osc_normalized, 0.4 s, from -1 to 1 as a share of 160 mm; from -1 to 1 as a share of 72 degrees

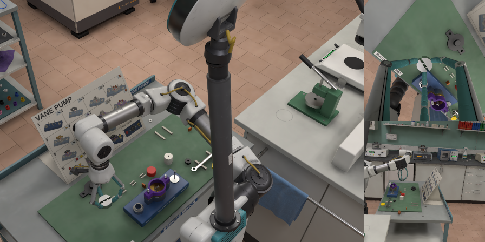R 443 129 112, 1 1 -100, 32 -95 0, 40, tips 0 -26 199, 23 13 200, -24 14 199. Camera -281 596 1375, 45 -53 -72, -73 -68 5

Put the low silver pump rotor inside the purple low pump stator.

[-0.225, -0.498, 0.243, -0.002, -0.008, 0.080, 0.71, 0.000, 0.000, 0.000, 0.000, 0.000, 0.000, 0.000, 0.000, 0.000]
